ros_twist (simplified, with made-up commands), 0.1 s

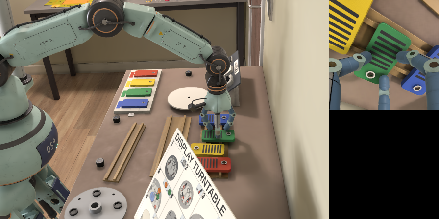R 640 96 42, 0 0 -100, 1 100 0, 44, tips 0 -30 147, 26 15 147, -26 15 147. Base. Camera 659 -982 803, -15 84 -53, 99 12 -10

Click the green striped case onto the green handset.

twist: {linear: {x: 0.004, y: 0.002, z: 0.026}, angular: {x: 0.00, y: 0.00, z: 0.00}}
gripper: {position: 0.044}
thumb: {thumb_x: 0.000, thumb_y: 0.000, thumb_z: 0.000}
index: {index_x: 0.000, index_y: 0.000, index_z: 0.000}
middle: {middle_x: 0.000, middle_y: 0.000, middle_z: 0.000}
cmd_vel: {linear: {x: 0.000, y: 0.000}, angular: {z: 0.00}}
